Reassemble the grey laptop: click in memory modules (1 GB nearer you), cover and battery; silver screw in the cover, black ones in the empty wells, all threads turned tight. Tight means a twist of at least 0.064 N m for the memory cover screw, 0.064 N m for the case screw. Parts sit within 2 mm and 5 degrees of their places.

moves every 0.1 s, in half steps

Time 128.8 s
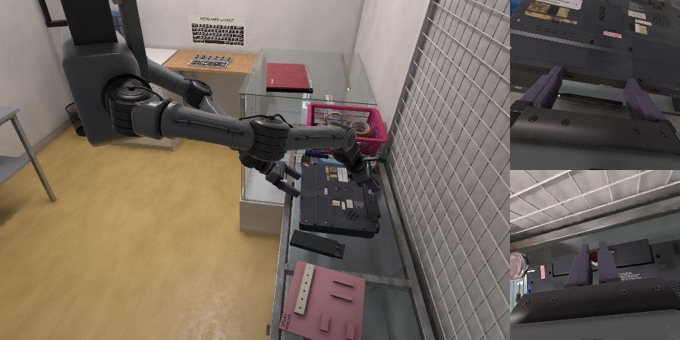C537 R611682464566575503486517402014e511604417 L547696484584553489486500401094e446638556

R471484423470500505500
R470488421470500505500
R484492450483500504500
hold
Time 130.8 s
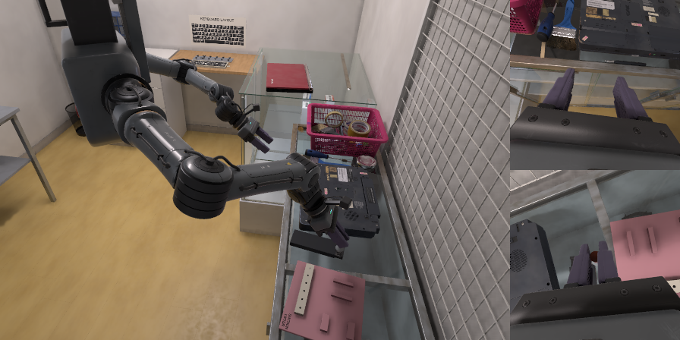C537 R567681400561577480469500405014e479598364 L517674520576562481475501403053e425631599

R437504419500508500500 L456472589502508508500
R437504419498508500500 L456470589502508510492
R439502420500510500500e418502458 L458468589504508509500
R439502420500510500500e413508464 L458470589504508509492
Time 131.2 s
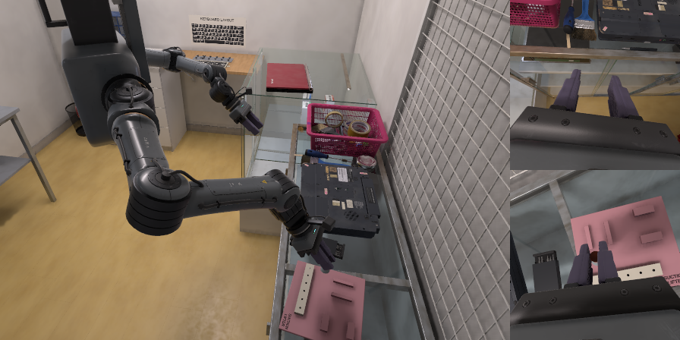C537 R553682382559577476462500408014e461597353 L508667539571567478469501405037e412623613

R437504421500508500500e410504468 L456470589502508510500
R437506419500508500500 L456470589502508508491
R442512424500508500500 L456470589502508508500
R452518429500506500500 L455470587502508508492
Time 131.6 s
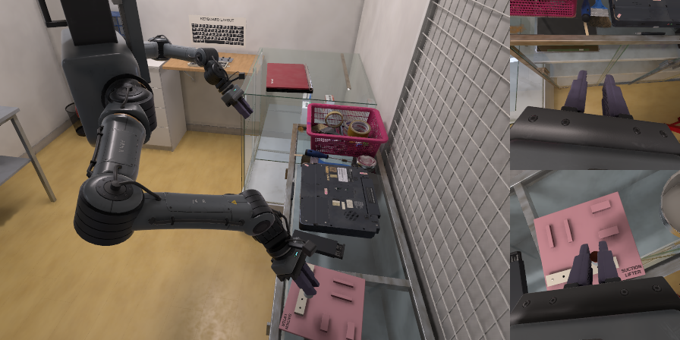C537 R540684364558577472456500410014e442597348 L497660559565571475463501407020e395614622

R464530439 L458468589502508508500
R474538451 L460472582502508508500
R482540461e485504499 L475482551
R487540470 L494494516500502502500
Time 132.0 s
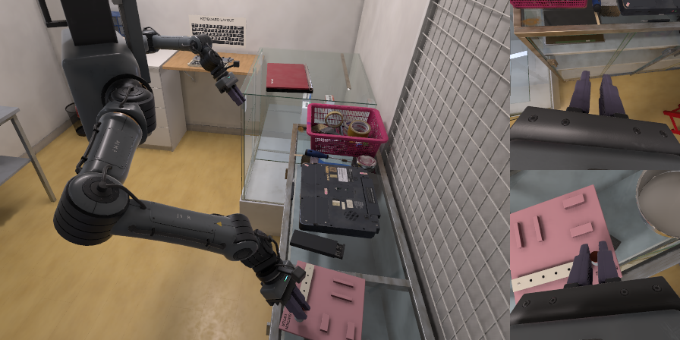C537 R535692354558577472456500410014e436596347 L490655573561574473459500409018e382607626

R494530483
R499522494
hold
R500504502500500500514
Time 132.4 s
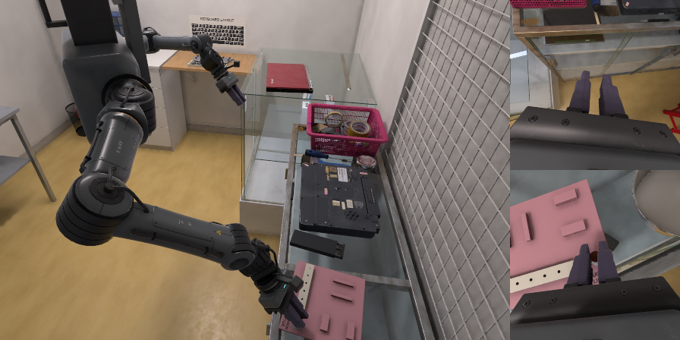C537 R534696352558576472456500410014e437596347 L490655573561574472459500409018e382607626

hold
hold
hold
hold
hold
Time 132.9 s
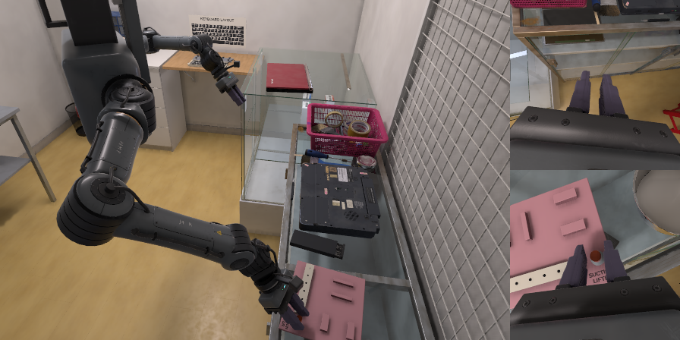C537 R534696352558577472456500410028e437596347 L490655573561574472459500409018e382607626

R500498500
hold
hold
hold
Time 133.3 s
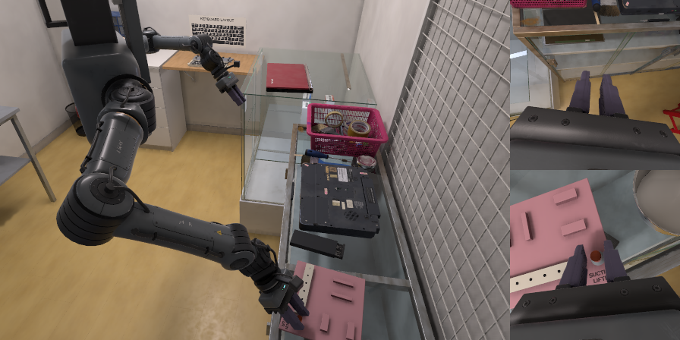C537 R534696353558577472456500410028e437596347 L490655573561574472459500409018e382607626

R480472511
R461442524
R460438539500494500500e439486496
R473448558500486500500e455492501
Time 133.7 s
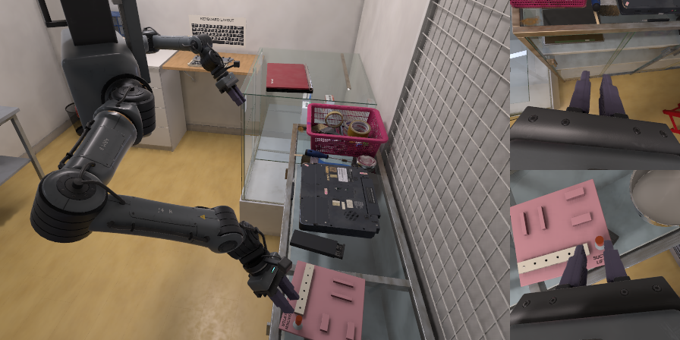C537 R527685359559577474459500409028e428594346 L490655573561574472459500409018e382607626

R489458581500478498500e475496500
R499468597501470496500e490498500
R505474604501464496500e502498500
R505476606501464498500e513500501
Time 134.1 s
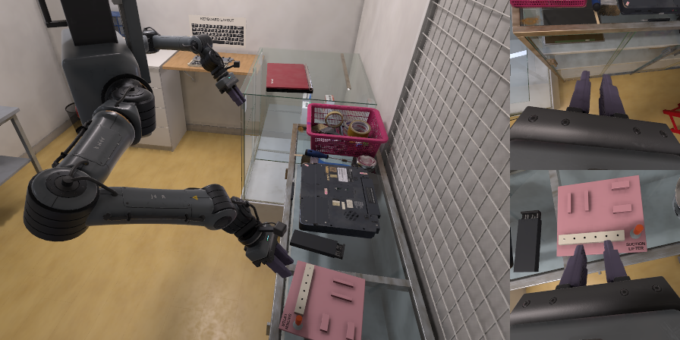C537 R526678381565575489482501402028e424593346 L490655573561574472459500409018e382607626

R506476610501464498500e522502499
R506476608501464496500e524504498 L500500500
R505476606503464495500e529504499
R504476608503464497500e539504499
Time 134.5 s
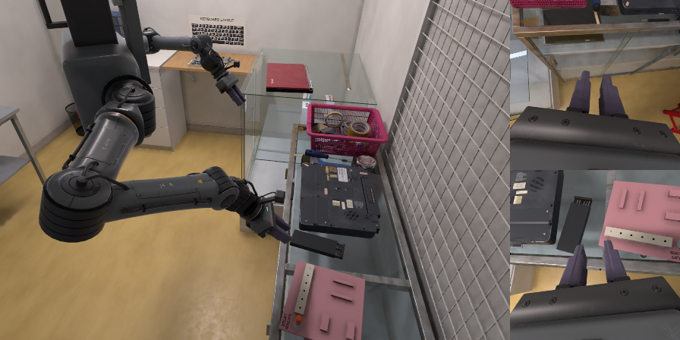C537 R527673405568573508509502400028e430593346 L490655573561574472459500409018e382608626

R504476608501466498500e548506505
R506474608501466496500e555504505
R503476606501464496500e557506507
R501476607501464496497e562508510
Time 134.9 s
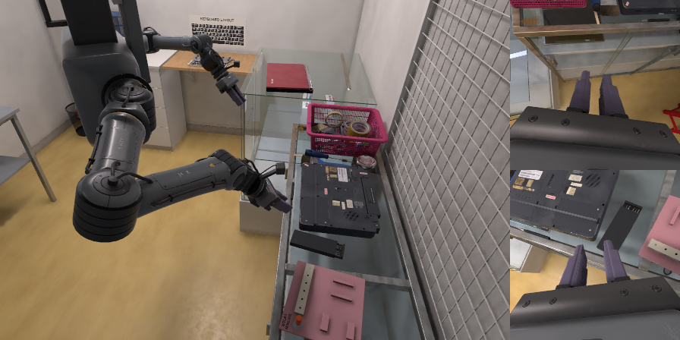C537 R528667429565571527536502407028e442595348 L490655573561574472459500409018e382607626

R501476607501464498500e569508514
R503474606501464498500e574506523
R503476606501466496500e578506526
R501476607501466496500
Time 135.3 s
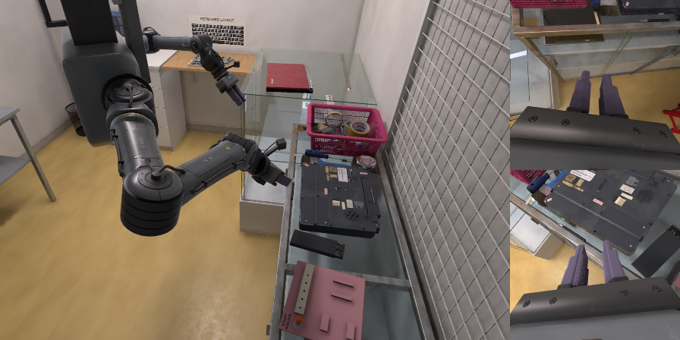C537 R528662453558569544560501420025e459596352 L490655573561574472459500409018e382607626

R499476607501464498500
R501474607501464498500
R499474605501464496500
R499476597501468496500
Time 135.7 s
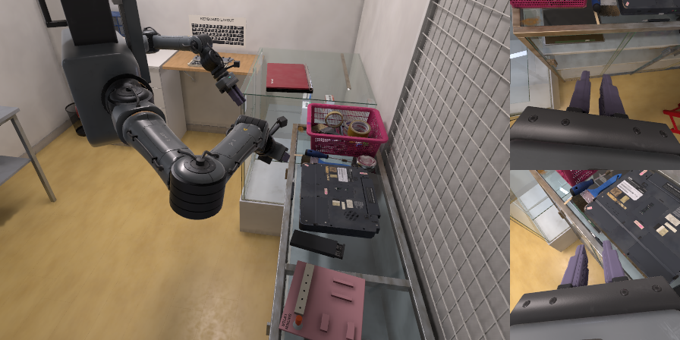C537 R528656477545568558579500439025e477596362 L490655573561574472459500409018e382607626

R498488558502480500500
R498496519
hold
hold
